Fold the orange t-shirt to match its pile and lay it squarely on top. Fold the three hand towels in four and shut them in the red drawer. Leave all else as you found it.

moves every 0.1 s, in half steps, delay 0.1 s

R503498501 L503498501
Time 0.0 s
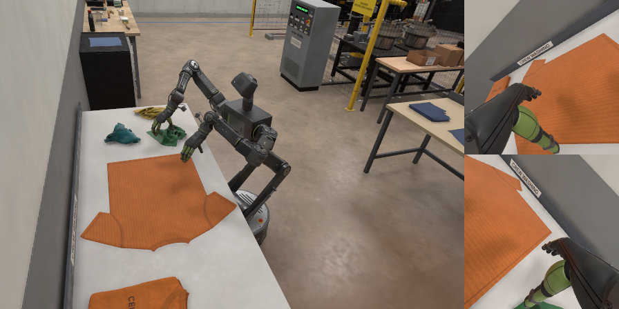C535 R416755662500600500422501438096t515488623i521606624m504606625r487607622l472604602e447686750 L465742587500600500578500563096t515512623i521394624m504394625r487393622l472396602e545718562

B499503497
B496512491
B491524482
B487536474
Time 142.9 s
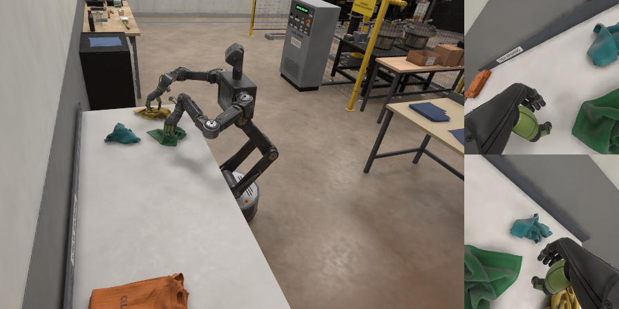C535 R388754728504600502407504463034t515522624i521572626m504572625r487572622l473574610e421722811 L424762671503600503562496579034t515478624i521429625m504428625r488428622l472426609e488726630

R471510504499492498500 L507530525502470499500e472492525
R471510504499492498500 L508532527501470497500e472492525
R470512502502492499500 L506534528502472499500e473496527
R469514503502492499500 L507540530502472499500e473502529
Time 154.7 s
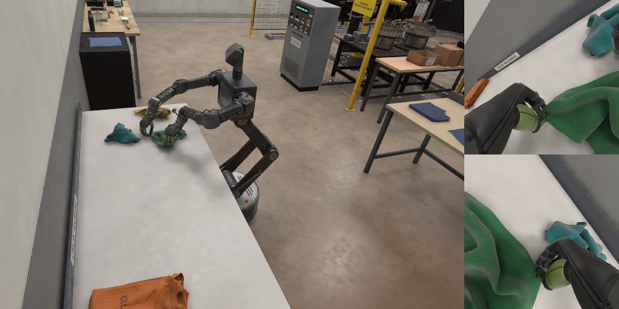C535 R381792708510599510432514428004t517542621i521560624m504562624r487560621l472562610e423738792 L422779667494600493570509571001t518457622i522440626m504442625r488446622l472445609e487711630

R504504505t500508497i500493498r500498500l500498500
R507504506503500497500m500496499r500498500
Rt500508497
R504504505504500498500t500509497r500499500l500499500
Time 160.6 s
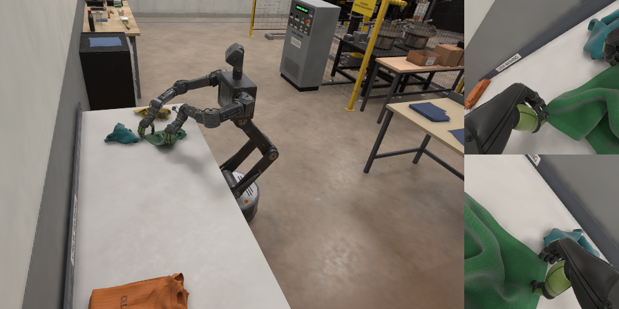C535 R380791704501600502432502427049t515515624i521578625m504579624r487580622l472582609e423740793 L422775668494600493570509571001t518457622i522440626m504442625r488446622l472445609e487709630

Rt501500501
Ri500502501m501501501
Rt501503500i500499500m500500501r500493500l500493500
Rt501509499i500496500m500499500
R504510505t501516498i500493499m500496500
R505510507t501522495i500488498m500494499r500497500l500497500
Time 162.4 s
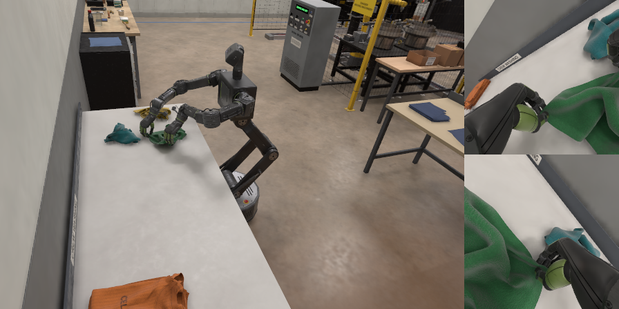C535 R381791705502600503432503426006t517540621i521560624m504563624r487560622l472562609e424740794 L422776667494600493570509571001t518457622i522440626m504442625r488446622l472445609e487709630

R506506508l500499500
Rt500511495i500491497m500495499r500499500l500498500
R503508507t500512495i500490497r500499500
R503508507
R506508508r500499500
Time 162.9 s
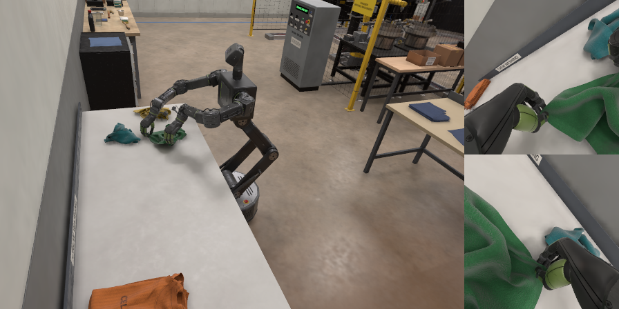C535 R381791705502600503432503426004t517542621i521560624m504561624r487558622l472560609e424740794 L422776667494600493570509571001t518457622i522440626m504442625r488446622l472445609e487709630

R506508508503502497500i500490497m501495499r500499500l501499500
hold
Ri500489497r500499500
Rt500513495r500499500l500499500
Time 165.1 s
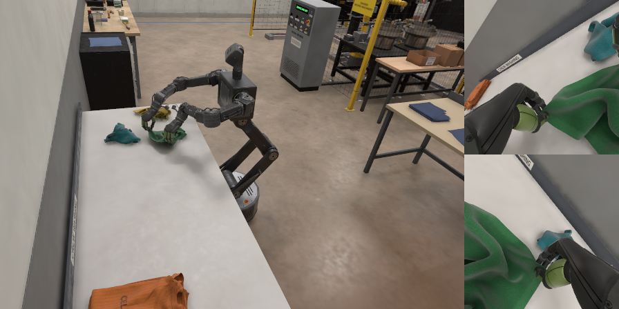C535 R383780707501600501429501430003t518542622i521559625m504560625r487554622l473556609e422735798 L422773667494600493570509571001t518457622i522440626m504442625r488446622l472445609e488708629

Rt500516493i499487495m500493497r500499500l500499500
hold
R501498502498502501500
hold
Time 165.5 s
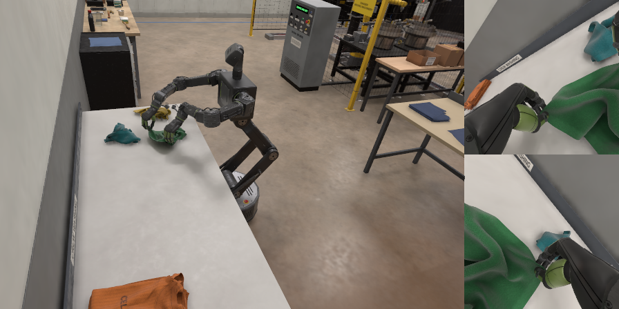C535 R383779707500600500429501430003t518541622i521559626m504559625r488553622l472555609e422735798 L422773668494600493570509571001t518457622i522440626m504442625r488446622l472445609e488708629

hold
hold
R503498501
hold
R503500503
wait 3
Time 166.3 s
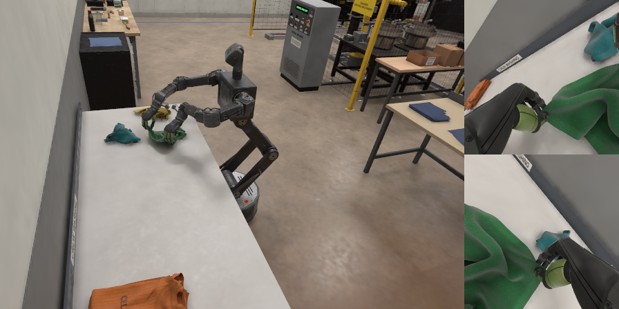C535 R383779707500600500428500431003t518541622i521559626m504559625r488553622l472555609e422735798 L422773668494600493570509571001t518457622i522440626m504442625r488446622l472445609e488708629

R502482504499500503500 L504488498498502501500
R504466509498502505500 L505476498499504503500
R506448513494506507500 L507462495497506503500
R507436516492506508500 L507450495497508503500
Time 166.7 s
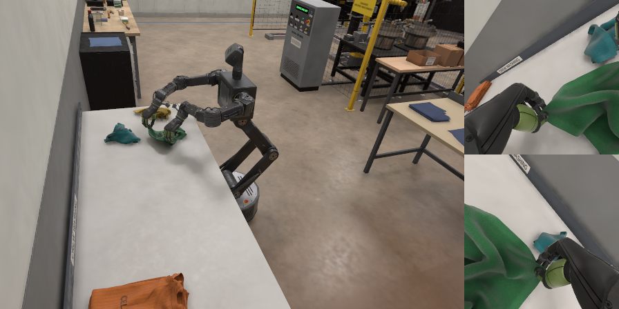C535 R384775708498600498427497431003t518541622i521559626m504559625r488553622l472555609e422734800 L422770667493599493571510569001t518457622i522440626m504442625r488446622l472445609e489707629

R508432518492506508500 L507446495497508503500
R509430516493506510500 L507444495496508506500e518472492
R509432516493508510500 L505444496496508506500e517468495
R511432515492508508500 L503442497495508504500
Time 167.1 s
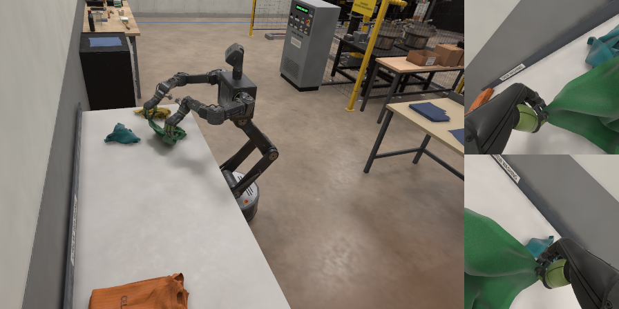C535 R384762711492599494425490435003t517541622i521559626m504559625r488553622l472555609e422730805 L423760666490599491575514565001t518457622i522440626m504442625r488446622l472445609e493702626

R511432515492508508500e498472516 L504440498495508504500
R513432514493508510500 L503438501494508507500m500504498
R515430513494508511500 L503436501494508511500
R516432512494508511500t500516494 L503436501494510511500
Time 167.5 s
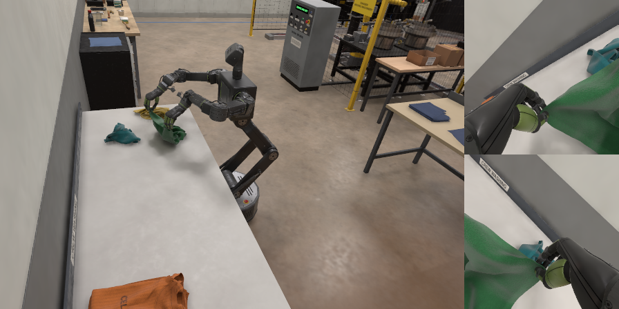C535 R386746714484598488422480441002t517542622i521559626m504559625r488553622l472555609e421724809 L423746665484598488578520559000t519457622i522440626m504443625r488446622l472445609e497696625

R518432512494508511500 L501434502494510511500
R519432513494508511500 L499432503492508512500e515474500
R517432514491508510500i499486495 L500432504492508512500e516470502
R517432514491510510500 L500430504491510510500e517476499
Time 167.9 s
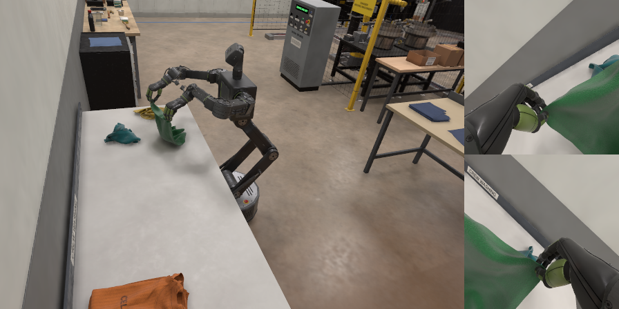C535 R390731717474595484421470447002t517542622i521560626m504559625r488553622l472555609e421719810 L423732665474595484580530553000t519456622i522440626m504443624r488446622l472445609e501691625

R516432512494510511500 L500430504494510511500e516478502
R517432510494508511500 L500430504494508511500e515478500
R516432511494508511500 L502432504492508512500e514478502
R515434513494508511500 L502432504492508512500e516480502
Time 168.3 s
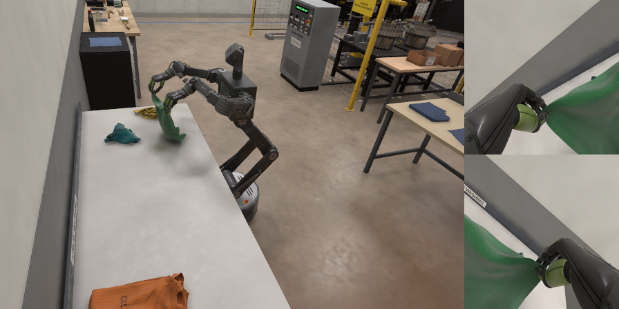C535 R392719719467592481420462454002t517543622i521560626m504560625r488553622l472555609e421713810 L422719666467593481580538546000t519456622i522440626m504443624r488446622l472445609e504686625

R516434511494506511500 L502432504494506511500e514480502
R516430511494506511500 L502430504496506511500
R513428510496506511500 L500430504496506511500
R513432510496506511500e504462494 L500432504494506511500
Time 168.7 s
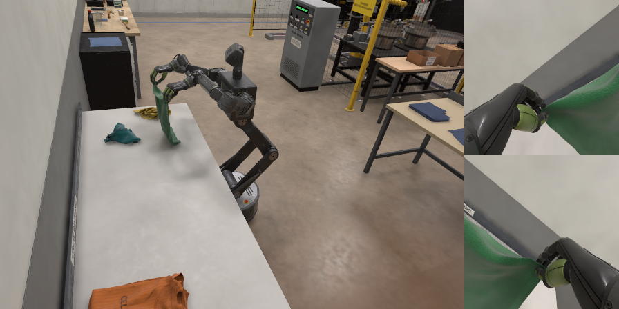C535 R394704721458588479421453460002t517543622i521560626m504560626r488553622l472555609e421707809 L421704666458588479579547540000t519456622i522439626m504443624r488446622l472445609e508681625

R513434510496506511500e505460498 L502432505495506513500
R511432510494506511500 L502430505497506512500
R511430510494504511500 L502430505496506511500
R510432509496504511500 L501432506494504511500
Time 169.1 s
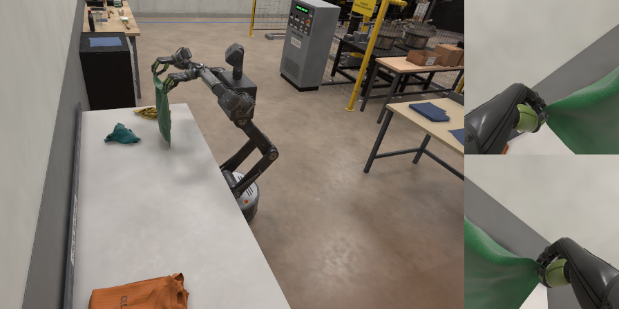C535 R396688723449583478424445466002t517543622i521560626m504560626r488553622l472555609e422698808 L421687667449583478576555534000t519456622i522439626m504443624r488446622l472445609e510678626

R510430509496506511500 L501430506494504511500e508478509
R510430507496506511500 L500432504496506511500e508480509
R508430508495504509500 L500430504496506511500e505480511
R508430508497504508500 L500430504497504508500
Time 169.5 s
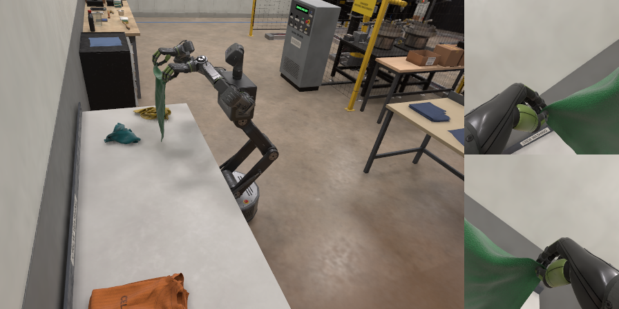C535 R398673724443579477427438471002t516543622i521560626m504560626r488553622l472555609e424691806 L420673668443579477573562529000t519456622i522439626m504443624r488446622l472445609e511674628

R506432508497504508500 L500430504499502507500
R505434507497504508500 L498434505499504507500
R502444505 L498444505496504506500
R503458503498502505500 L499458503498502505500
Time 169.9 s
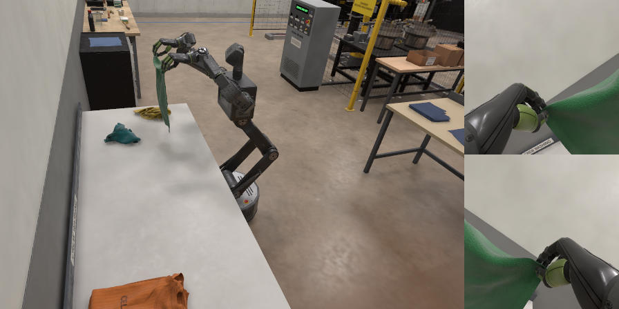C535 R398659726438575477430434474002t516543622i522560626m504560626r488553622l472555609e426684804 L419658669438575477571566526000t519455622i522439626m504443624r488446622l472445609e511670631

R503478503 L501476502
hold
R501498502
hold
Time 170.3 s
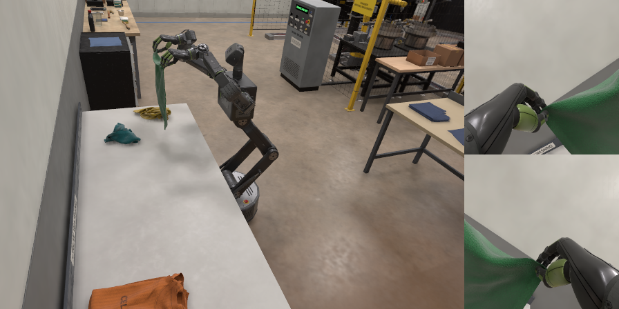C535 R398655726437574477431433475002t516543622i522560626m504560626r488553622l472555609e427681802 L419654669437574477570567526000t519455622i522439626m504443624r488446622l472445609e511668632

hold
hold
L503498503
hold
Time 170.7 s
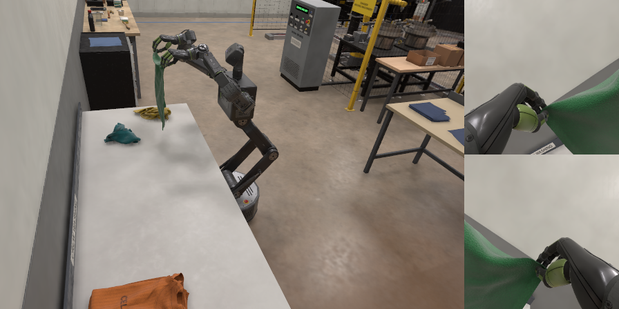C535 R398655726437574477431433475002t516543622i522560626m504560626r488553622l472555609e427681802 L419655669437574477570567526000t519455622i522439626m504443624r488446622l472445609e511668632

L503498503
hold
hold
hold
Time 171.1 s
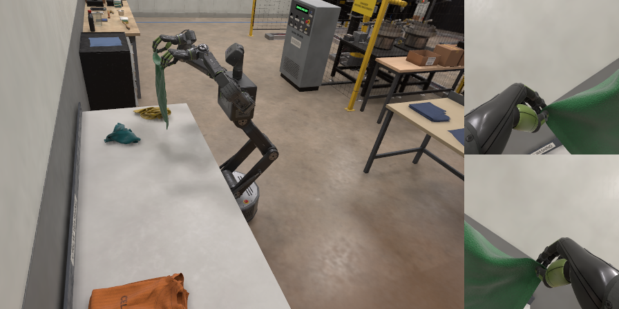C535 R398655726437574477431433475002t516543622i522560626m504560626r488553622l472555609e427681802 L419655669437574477570567526000t519455622i522439626m504443624r488446622l472445609e511668632

hold
hold
hold
hold
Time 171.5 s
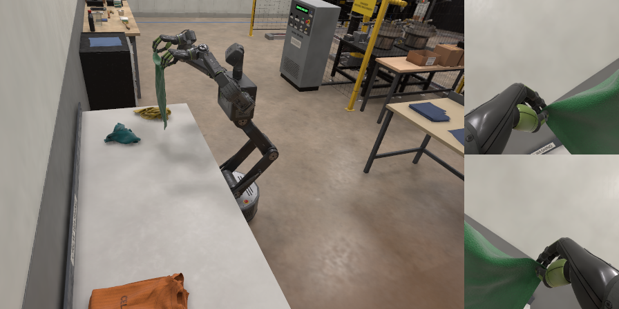C535 R398655726437574477431433475002t516543622i522560626m504560626r488553622l472555609e427681802 L419655669437574477570567526000t519455622i522439626m504443624r488446622l472445609e511668632

hold
hold
hold
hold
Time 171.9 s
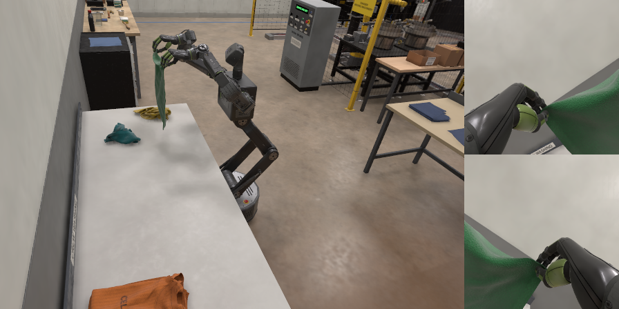C535 R398655726437574477431433475002t516543622i522560626m504560626r488553622l472555609e427681802 L419655669437574477570567526000t519455622i522439626m504443624r488446622l472445609e511668632

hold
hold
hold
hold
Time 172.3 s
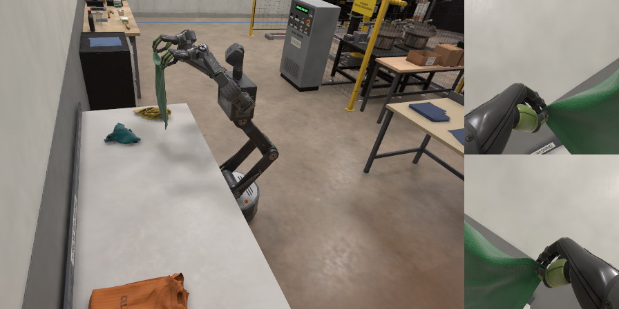C535 R398655726437574477431433475002t516543622i522560626m504560626r488553622l472555609e427681802 L419655669437574477570567526000t519455622i522439626m504443624r488446622l472445609e511668632

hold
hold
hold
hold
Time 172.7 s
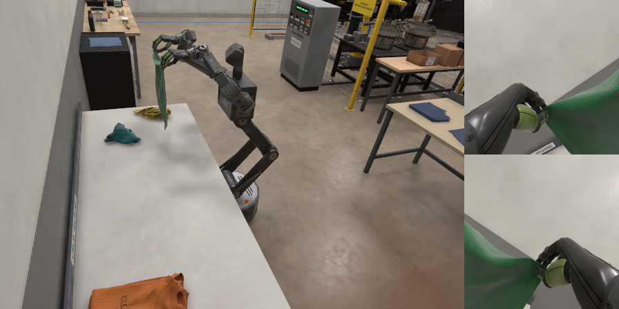C535 R398655726437574477431433475002t516543622i522560626m504560626r488553622l472555609e427681802 L419655669437574477570567526000t519455622i522439626m504443624r488446622l472445609e511668632

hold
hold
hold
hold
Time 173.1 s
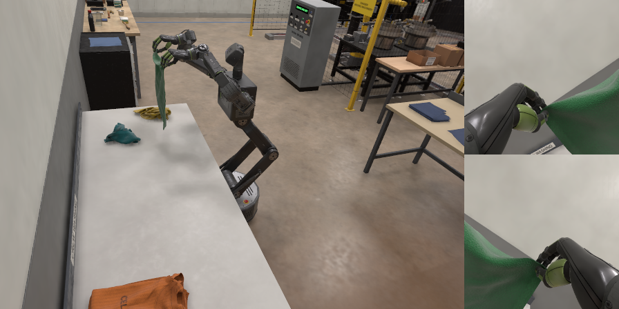C535 R398655726437574477431433475002t516543622i522560626m504560626r488553622l472555609e427681802 L419655669437574477570567526000t519455622i522439626m504443624r488446622l472445609e511668632

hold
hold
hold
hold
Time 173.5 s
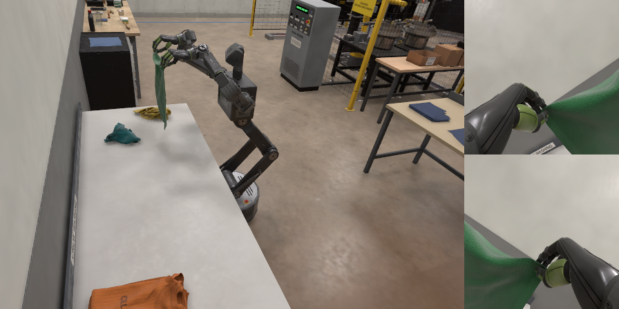C535 R398655726437574477431433475002t516543622i522560626m504560626r488553622l472555609e427681802 L419655669437574477570567526000t519455622i522439626m504443624r488446622l472445609e511668632

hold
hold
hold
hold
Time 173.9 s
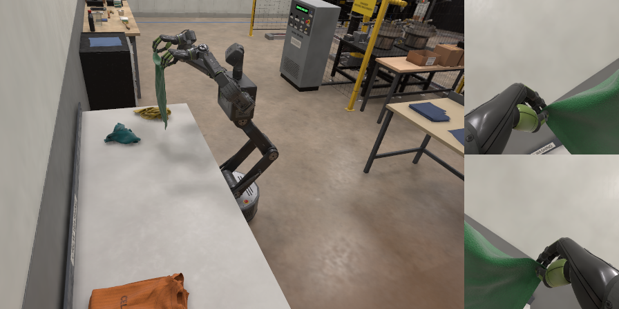C535 R398655726437574477431433475002t516543622i522560626m504560626r488553622l472555609e427681802 L419655669437574477570567526000t519455622i522439626m504443624r488446622l472445609e511668632

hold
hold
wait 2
B500505500
B500513500
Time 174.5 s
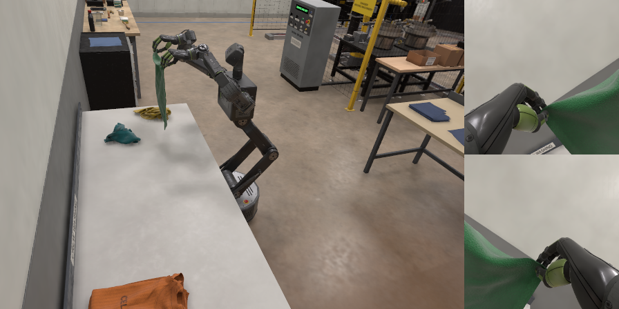C535 R398655726437574477431433475002t516543622i522560626m504560626r488553622l472555609e427681802 L419655669437574477570567526000t519455622i522439626m504443624r488446622l472445609e511668632

L505498496500500500500 B499522500
R509496490502500499500 B499531500
R509496490 B499540499
B499547499
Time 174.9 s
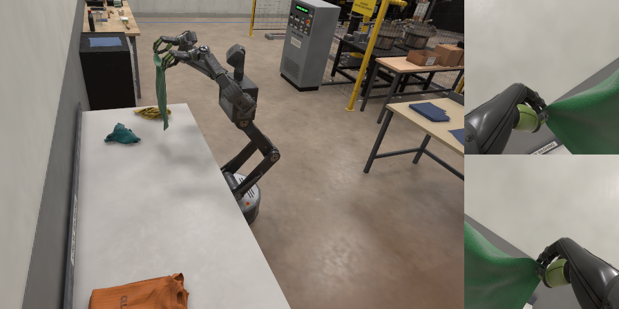C535 R401655719437574477430433475002t516543622i522560626m504560626r488553622l472555609e430681794 L422655662437574477570567525000t519455622i522439626m504443624r488446622l472445609e514668624

B499552500
B499557500
B498560499
B498562499
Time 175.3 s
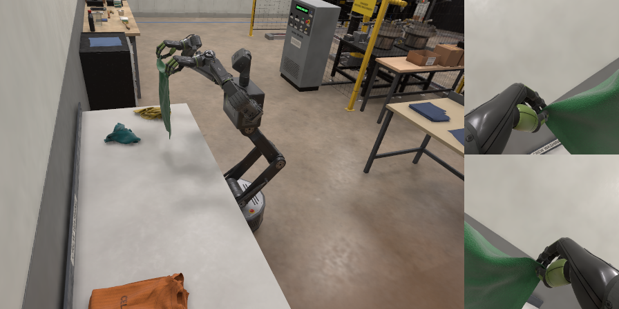C535 R409655698437574477430433475002t516543622i522560626m504560626r488553622l472555609e439681774 L430655641437574477570567525000t519455622i522439626m504443624r488446622l472445609e522668604

B499562500
B499562500
B498560499
B498555499
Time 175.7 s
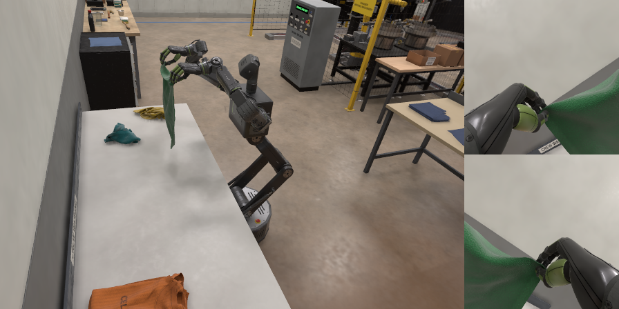C535 R419655673437574477430433475002t516543622i522560626m504560626r488553622l472555609e449681749 L440655616437574477570567525000t519455622i522439626m504443624r488446622l472445609e532668579

B499551499
B499544500
B499537500
B499528500
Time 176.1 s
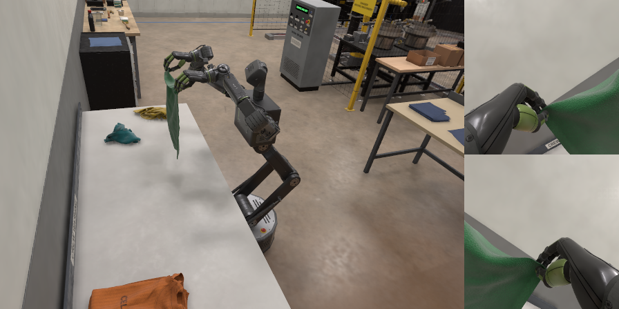C535 R428655652437574478430433475002t516543622i522560626m504560626r488553622l472555609e457681729 L449655595437574478570567525000t519455622i522439626m504443624r488446622l472445609e539668558

B500519499
B500510499
hold
hold
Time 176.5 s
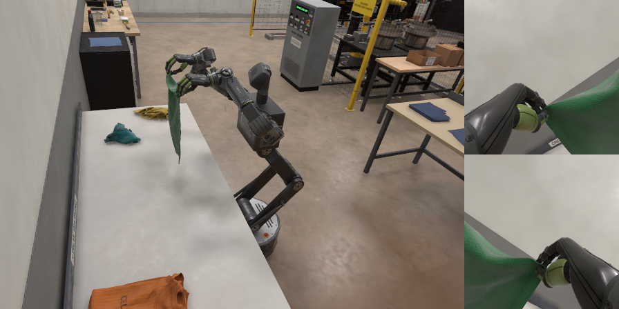C535 R431655643437574478430433475002t516543622i522560626m504560626r488553622l472555609e460681721 L452655586437574478570567525000t519455622i522439626m504443624r488446622l472445609e542668550

hold
hold
hold
hold
